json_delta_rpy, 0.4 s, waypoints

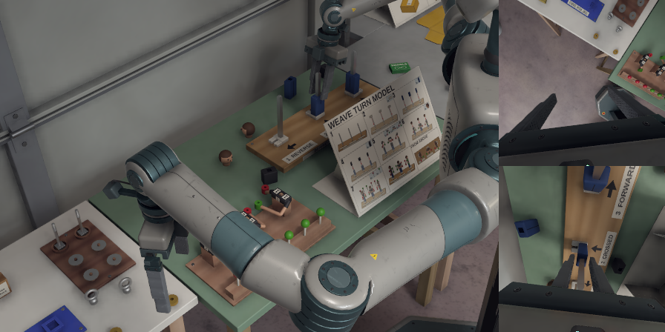R 452 -571 111, 13 17 -98, -79 61 0, 36. L 628 427 380, 0 0 -100, 0 -100 0, 128. Base. Camera 304 1227 1357, 16 -74 -65, -98 -17 -5

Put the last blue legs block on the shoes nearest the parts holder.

{"right": {"position": {"x": 6.2, "y": -8.3, "z": 106.0}, "rotation": {"roll": -0.6, "pitch": 0.5, "yaw": 0.7}}, "left": {"position": {"x": -0.1, "y": 0.2, "z": 0.1}}}
